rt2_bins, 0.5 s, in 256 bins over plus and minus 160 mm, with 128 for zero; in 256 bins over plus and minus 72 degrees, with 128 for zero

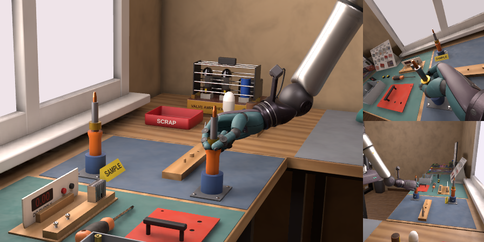R 489 223 108, -29 84 -45, 94 33 1, 0, tips 18 47 122, 16 65 124, 6 49 66, -9 40 59, -21 40 54. Camera -310 1147 471, 68 -69 -25, -71 -70 2

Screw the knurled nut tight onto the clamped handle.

0 125 128 127 127 129 134 254 128 127 129 128 128 128 128 128 127 127 129 127 128 129 127
